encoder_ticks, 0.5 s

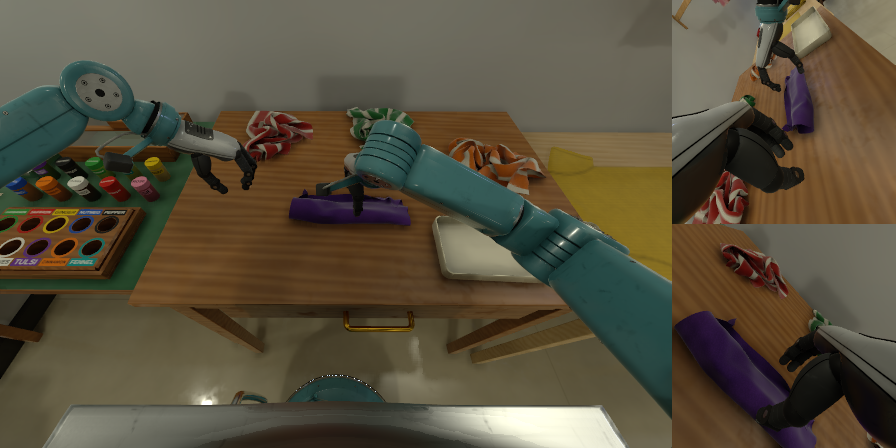R joints 65 19 -63 110 26 -96 61, 521 -39 888, 1 0 -100, 99 11 1, 64, tips 15 7 124, 21 86 126, 4 86 125. L joints 79 55 -64 102 97 -67 -29, 510 203 934, 0 0 -100, -35 94 0, 26, tips 15 -26 125, 21 -68 125, 4 -67 125. Torso joints 248. Base. Head 0 55. Camera 164 0 1292, 57 0 -82, 0 -100 0
2791,2265,1335,3296,2346,950,2747,64,15,7,124,21,86,126,4,86,125,2942,2677,1317,3209,3148,1287,1723,26,15,-26,125,21,-68,125,4,-67,125,248,0,0,2048,2049,2673

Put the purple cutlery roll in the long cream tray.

2745,2202,1287,3224,2237,937,2850,64,15,7,124,21,86,125,4,87,125,2942,2678,1317,3208,3148,1287,1723,26,15,-26,125,21,-68,125,5,-68,125,248,0,0,2048,2049,2673
